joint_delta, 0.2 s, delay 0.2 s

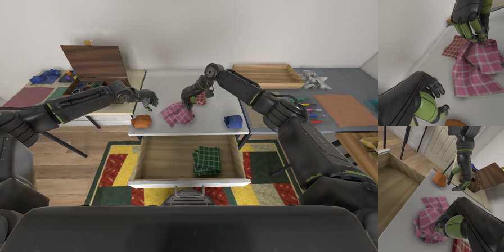R joints 71 16 -72 62 94 -67 -48, 556 -1 870, -1 -2 -100, 7 100 -2, 0, tips 15 42 126, 19 50 126, 4 49 127, -13 47 121, -28 49 109. L joints 74 50 -89 92 63 -40 25, 575 198 855, 6 -3 -100, -88 46 -7, 24, tips 15 -27 124, 21 -66 125, 4 -66 125, -13 -67 122, -28 -69 109. Torso joints 400. Base. Head 0 55. Camera 96 1 1362, 57 0 -82, 0 -100 0

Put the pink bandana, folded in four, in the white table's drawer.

R506516537461550451400501t502521492i500487495m501493496r500500500l500500500 L486488521551347373766501t500500500i500500500m500500500r500500500l500500500 E499500
